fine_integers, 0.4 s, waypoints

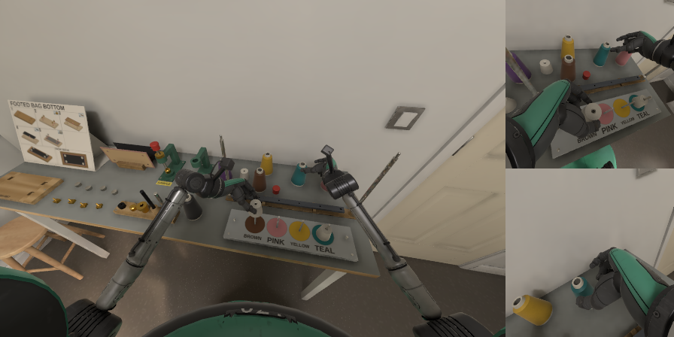R 587 -190 130, 60 50 -62, 64 -76 1, 45, tips 15 6 125, 15 87 126, 6 43 74, -10 40 65, -21 39 59. L 388 20 136, -31 -67 -68, -95 16 27, 21, tips 16 -21 124, 16 -70 125, 6 -45 63, -10 -42 56, -22 -42 51. Base. Head 4 44. Camera 89 6 596, 71 5 -71, 7 -100 0
58715,-19040,12973,-24310,-8946,-11861,4454,1490,578,12454,1456,8729,12556,600,4334,7430,-974,3967,6537,-2112,3917,5938,38768,1981,13584,16136,-17053,3771,2091,1554,-2134,12416,1589,-6967,12535,638,-4484,6260,-1009,-4236,5586,-2194,-4208,5085,0,0,0,693,7676

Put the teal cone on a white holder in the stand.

58698,-19048,12959,-24311,-8947,-11858,4491,1490,536,12453,1459,8747,12555,650,4316,7420,-978,3985,6504,-2082,3919,5939,38762,2117,12830,16137,-17056,3770,535,1645,-3780,12028,1762,-5366,12120,638,-4473,6311,-1021,-4257,5574,-2155,-4209,5071,-10,-5,0,693,7672
